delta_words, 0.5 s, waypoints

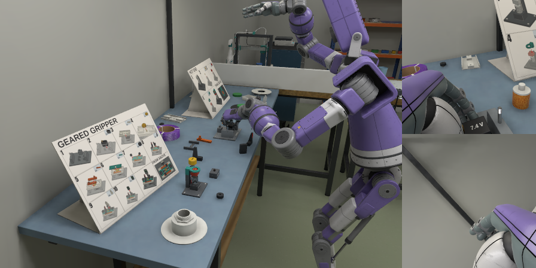R 236 81 1671, -90 25 -35, -36 -1 93, 96, tips 15 -12 123, 21 106 124, 4 106 125, -13 107 122. L 153 607 1549, 2 86 51, 94 16 -31, 19, tips 15 -28 125, 24 -62 125, 6 -62 126, -10 -43 55. Base. Camera 657, 0 39 92, 100 0 0

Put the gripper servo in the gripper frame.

L right 1 down 2 away 1 tipnear 4 tipleft 1 close 15t501481495i499508497m500510496r500500500 B500500500
